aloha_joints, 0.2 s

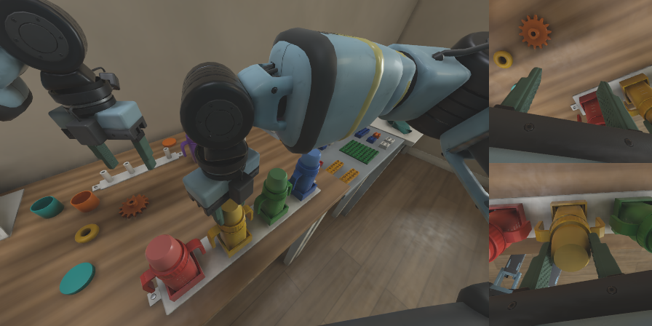R joints 137 15 -90 111 107 -89 56, 380 -3 1004, 2 -1 -100, 65 -76 2, 46. L joints 135 42 -84 104 106 -103 -124, 480 194 1057, 1 0 -100, -15 -99 0, 72. Torso joints 378. Base. Head -7 43. Camera 206 -10 1286, 73 -9 -68, -12 -99 0
[2.362, 0.727, -1.470, 1.813, 1.847, -1.791, -2.167, 0.65, 2.399, 0.261, -1.568, 1.945, 1.872, -1.550, 0.978, 0.42, 0.378, 0.000, 0.000, 0.000, -0.122, 0.752]

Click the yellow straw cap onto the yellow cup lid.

[2.362, 0.727, -1.470, 1.808, 1.847, -1.792, -2.171, 0.65, 2.391, 0.259, -1.600, 1.955, 1.854, -1.520, 0.980, 0.33, 0.378, 0.000, 0.000, 0.000, -0.122, 0.753]
